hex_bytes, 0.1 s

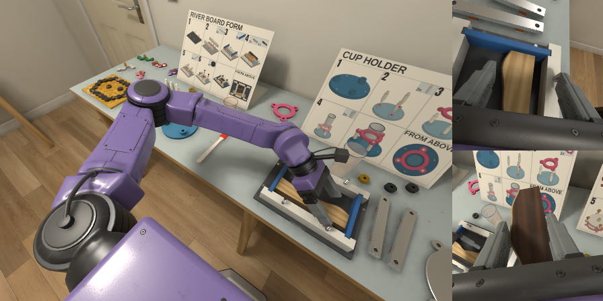R 512 226 126, 8 54 84, 100 0 -9, 51. L 267 479 198, 58 64 -50, -58 -11 -81, 83. Base. Head 34 52. Camera 546, 0 78 62, 100 0 0

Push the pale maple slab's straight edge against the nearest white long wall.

7FB8038037F57F28079057BB8207B97CC8017B1000800800800800800
